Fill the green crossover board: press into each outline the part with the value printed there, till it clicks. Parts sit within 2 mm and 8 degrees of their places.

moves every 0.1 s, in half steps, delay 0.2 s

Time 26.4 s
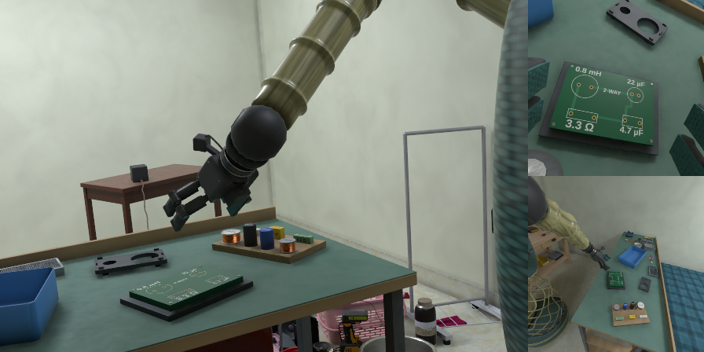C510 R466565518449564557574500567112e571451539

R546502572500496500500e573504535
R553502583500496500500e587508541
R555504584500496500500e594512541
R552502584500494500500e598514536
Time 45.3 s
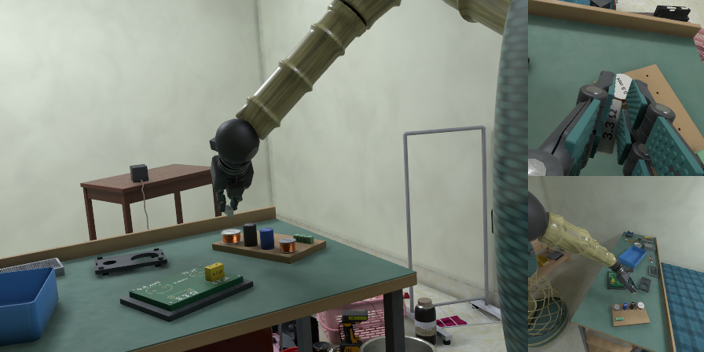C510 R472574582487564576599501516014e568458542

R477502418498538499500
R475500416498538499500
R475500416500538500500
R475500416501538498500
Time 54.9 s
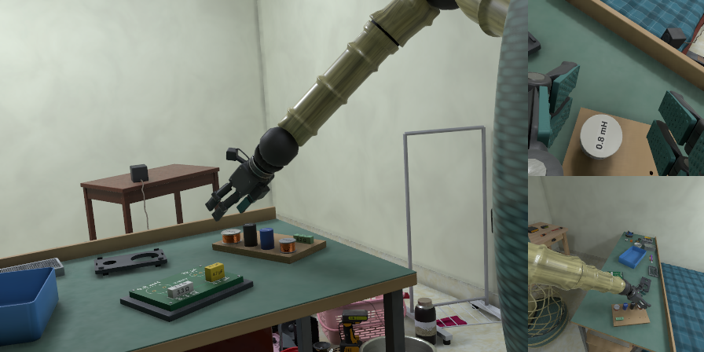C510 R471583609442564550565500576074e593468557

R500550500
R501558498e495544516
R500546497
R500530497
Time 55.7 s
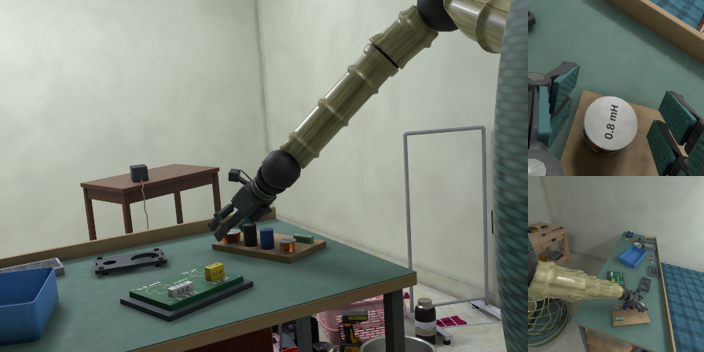C510 R471596609442564550565500576074e592478561

R498498499
R498498499500500500460
R500500500500500500460
R500500500500500500460
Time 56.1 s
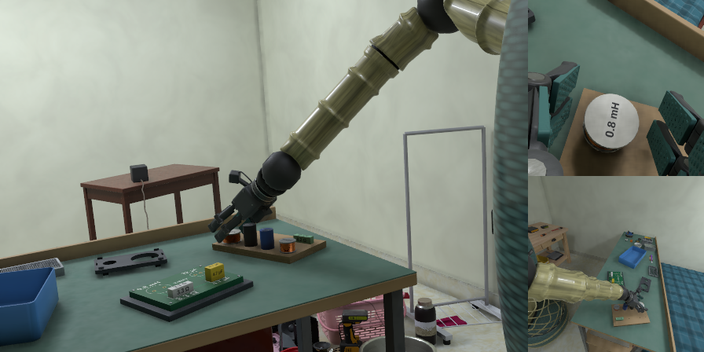C510 R471596609442564550565500576074e592478561

R501498498500500500460
R498498499500500500490
R498490499500500500490
R500478497500500500490
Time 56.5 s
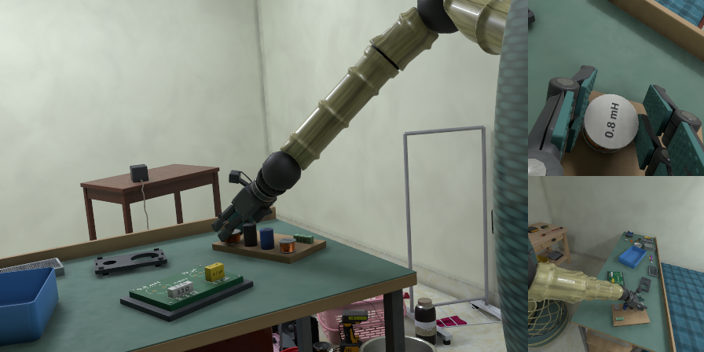C510 R471596609442564550565500576046e592478561

R500458497500506500500
R499442494500512500500
R493428480500522500500
R487424465500532500500
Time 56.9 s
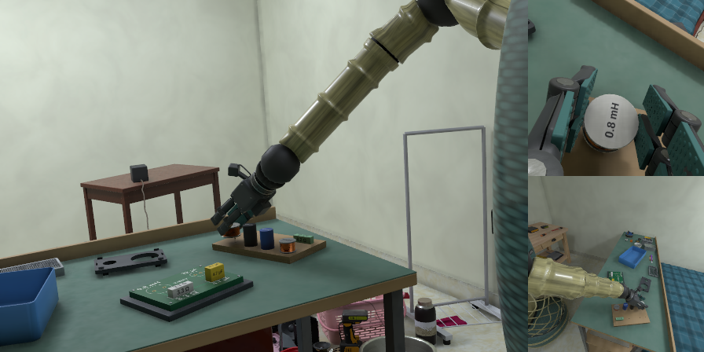C510 R471589609444564552568500573046e592472559

R479436449501538498500e434432445
R475454436501538498500e424446445
R473472430501538498500e423464449
R473486430500538500500e422478451
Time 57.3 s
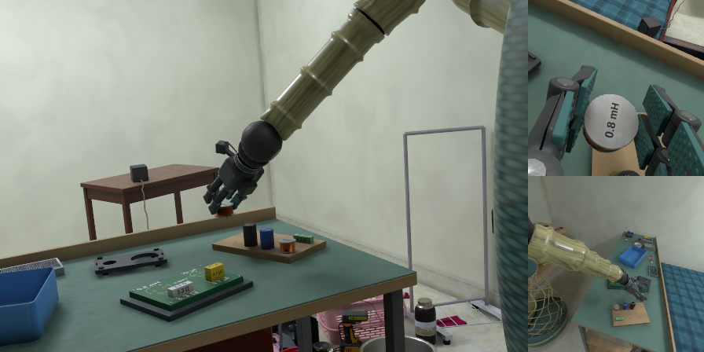C510 R468576599459564565584500554046e581459549

R475494431500536500500
R475498431500536500500
R475498431500538500500
R475500434500538500500
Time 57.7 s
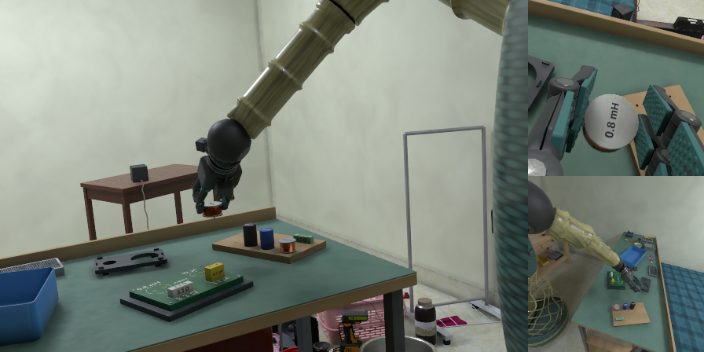C510 R462574585478564573596500529046e565456539

R474500435500536500500
R475500434500536500500
R476500432500538500500
R475500434500538500500
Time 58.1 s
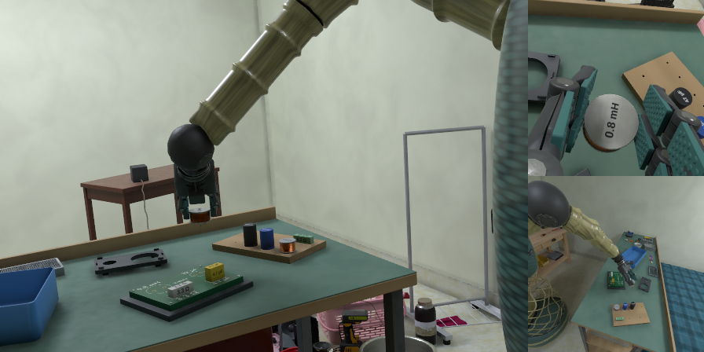C510 R457574571498564577600500503046e550458530

R477500435500536500500
R475498434500536500500
R476500432500536500500
R476500429500536500500
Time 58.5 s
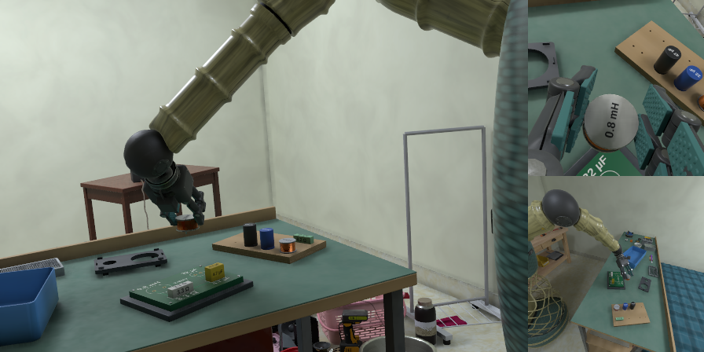C510 R452574557519564574597500475046e537463521

R474502428501536498500
R473506427501536498500
R472514424500538500500
R474522425502536501500
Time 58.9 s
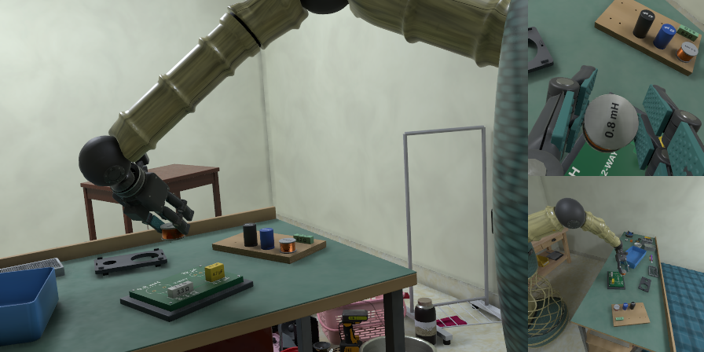C510 R447575542539564566587499450046e525470512

R479536439500530500500
R486544459500524500500
R493532482500514500500
hold
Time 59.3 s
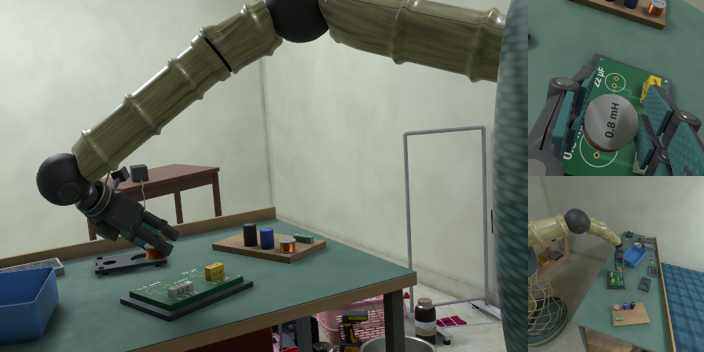C510 R442582528553564556573499431046e515483505

R501498498
hold
R500502500
R500518500
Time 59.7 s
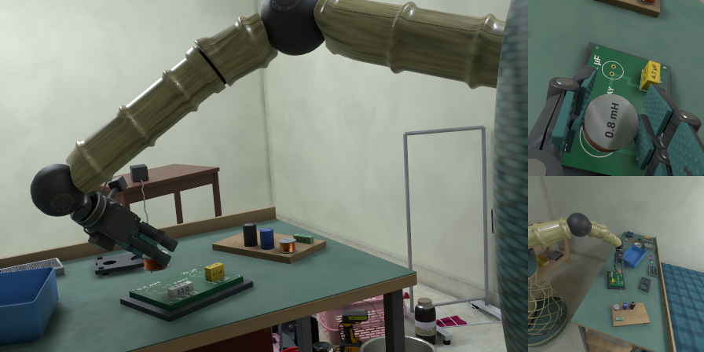C510 R442583528554564555571499430046e514484505

R500534500500502500500
R501536498
R500528500
R501518498
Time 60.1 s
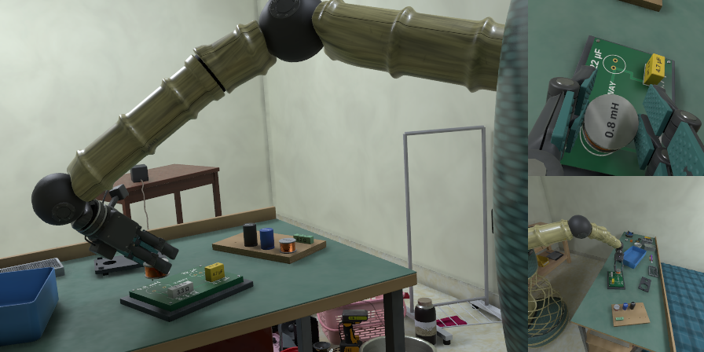C510 R442589528555564554571499429046e513488505

R501510498
R500506500
R500506500
R500504500
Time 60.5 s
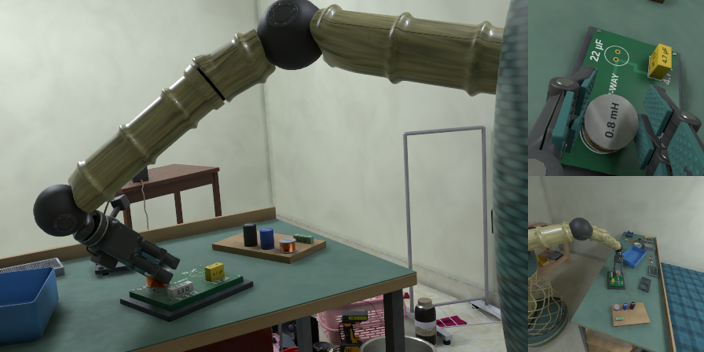C510 R442592528555564554571499429046e512490505

hold
R500502497
hold
hold
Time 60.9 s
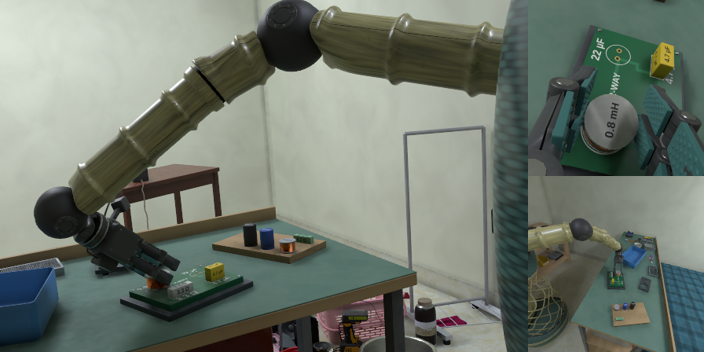C510 R442593528555563555571499430046e512491505

R500502497
R500506497
R501508498
R501508498
R500510497
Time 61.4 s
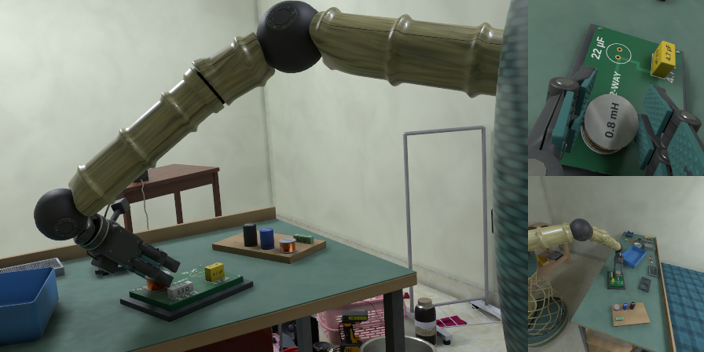C510 R442594528555563555571499429046e512492505

R500514497
R500518497
R501520498
R501522498
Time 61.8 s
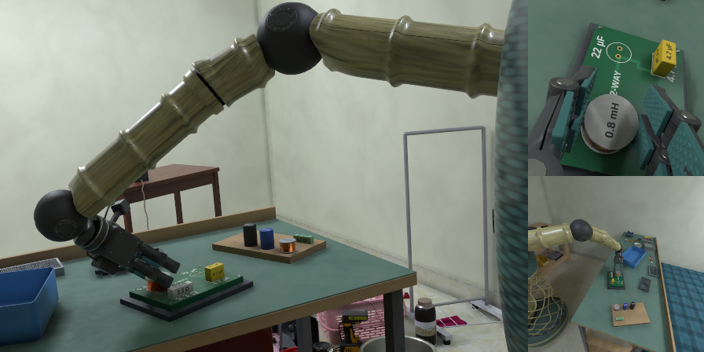C510 R442594528555563554571499429046e511492504

hold
R501512498
R501502498
hold
R501502498
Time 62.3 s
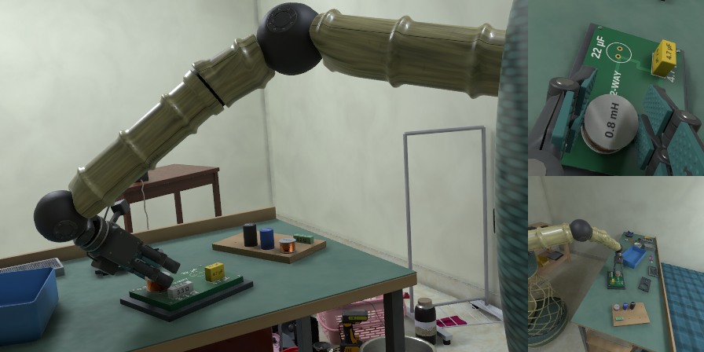C510 R442594528555563555571499429046e512492505

hold
hold
R500500497
hold
R500504497
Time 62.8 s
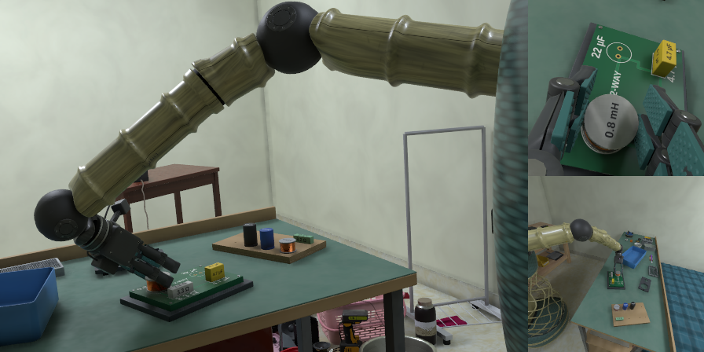C510 R442594528555563554571499429046e512492505

R501510498
R501514498
R501520498
R501524498
R501530498
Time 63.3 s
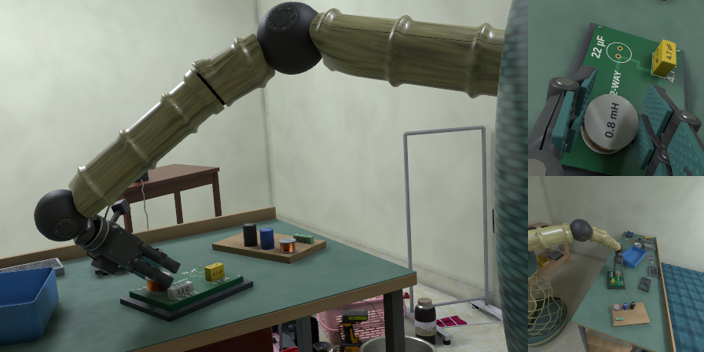C510 R442594528555563555571499429046e511492505

hold
hold
R501514498
R501502498
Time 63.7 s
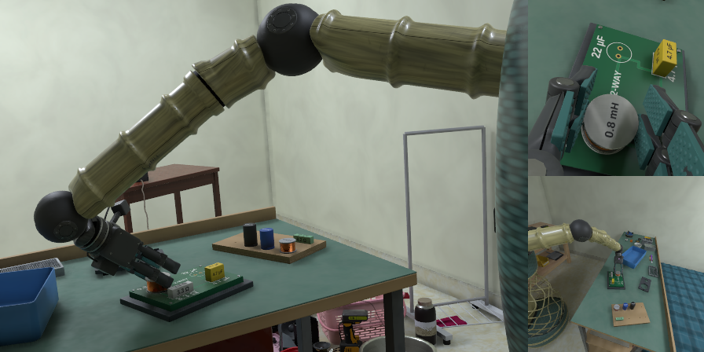C510 R442595528555563555571500429046e511493504

R501498498
hold
hold
hold
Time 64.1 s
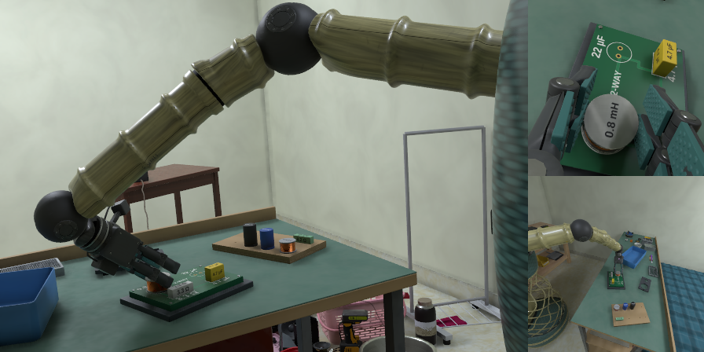C510 R442595528555563554571499429046e512492505

R500496497
hold
hold
R501498498500500500500
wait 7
R501498498500500500515
hold
hold
R500500500
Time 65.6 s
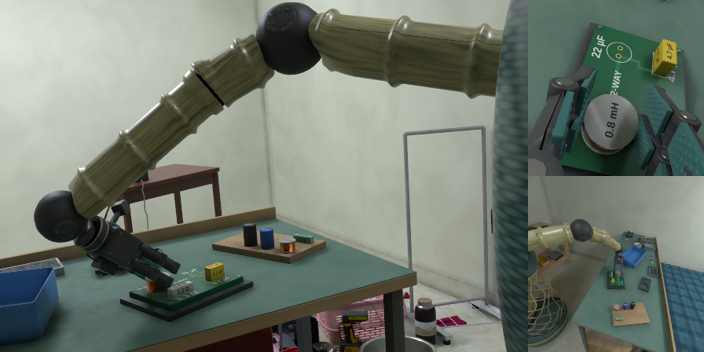C510 R442594528555563555571499429051e512492505

R500498500
R500482500
R502462501500496500500
R507442508500486500500
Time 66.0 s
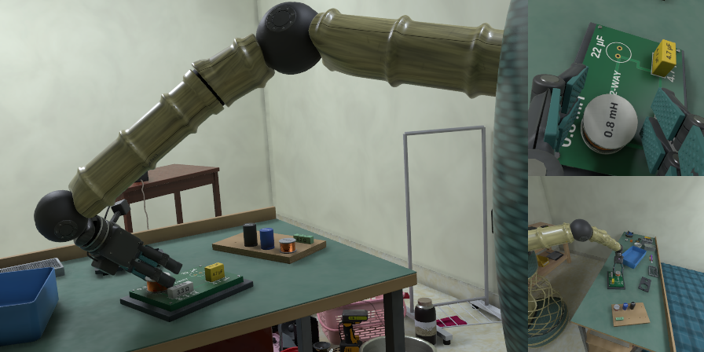C510 R442594528555563555571499429061e512491505

R517432518500474500500
R529438534500466500500
R538454546500464500500
R542472554500464500500
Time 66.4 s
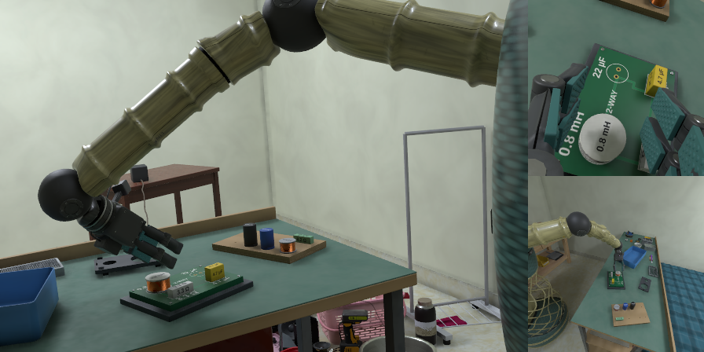C510 R445582531547563562580500440061e519476508

R543486555498462499500
R543492553498462499500
R541496551500464500500
R541498551500464500500
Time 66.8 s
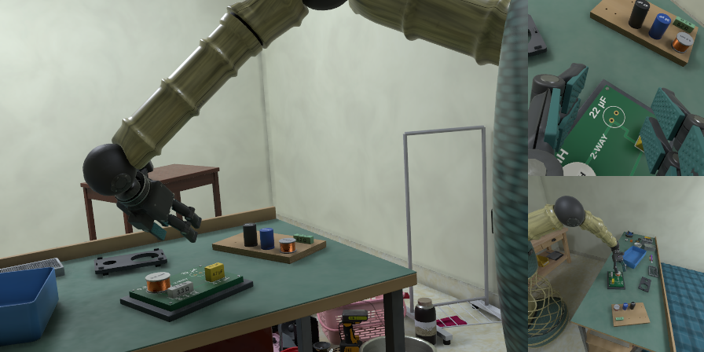C510 R454577543528564572594499465061e532462516

R541500551500462500500
R540498550500462500500
R539500547500462500500
R539500547500464500500
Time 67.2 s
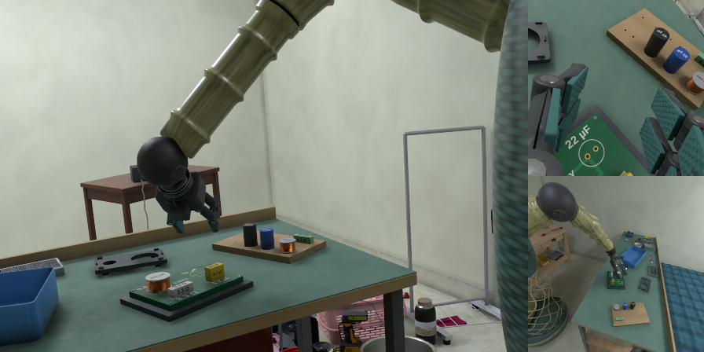C510 R462576554507564577600499492061e546455525

R539500547500464500500
R541500549500462500500
R541498549500462500500
R541500549498462499500
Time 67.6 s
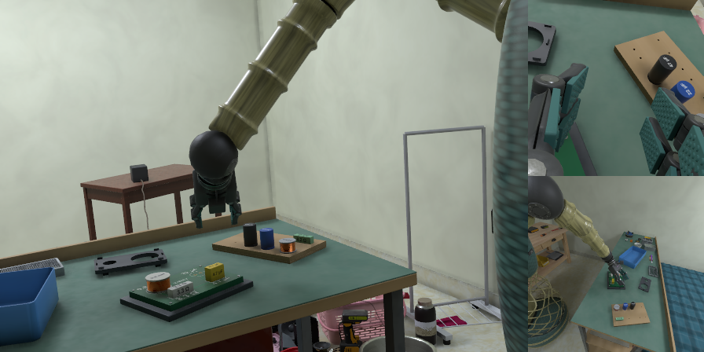C510 R471576564485564576598500520061e563450534

R543500550498462499500
R544502551500462500500
R546504555500462500500
R548510556500464500500
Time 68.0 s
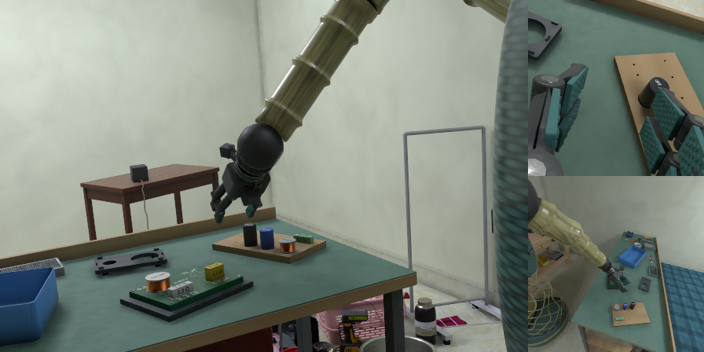C510 R480576575464564568588499547061e584450544

R548516556499464502500
R542530547500466500500e593540543
R532536537500472500500
R516524519
